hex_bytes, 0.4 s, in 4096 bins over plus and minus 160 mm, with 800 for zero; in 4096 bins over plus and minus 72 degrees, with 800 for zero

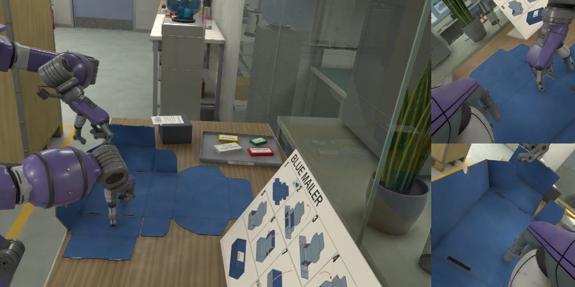R -209 619 864, 1 100 1, 6 -1 100, 51, tips 15 1 124, 14 90 126, 6 44 73, -10 40 65. L -312 507 1018, -3 100 0, -99 -3 12, 26, tips 17 -19 111, 16 -77 115, 7 -43 81, -10 -39 69. Base. Camera 636, 3 42 91, 100 -8 0

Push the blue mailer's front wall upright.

8008008008008008007188008008008008008008008008008008008008008008008008008000007E791F82D83870B8167F35669837DD4EEA38800800800
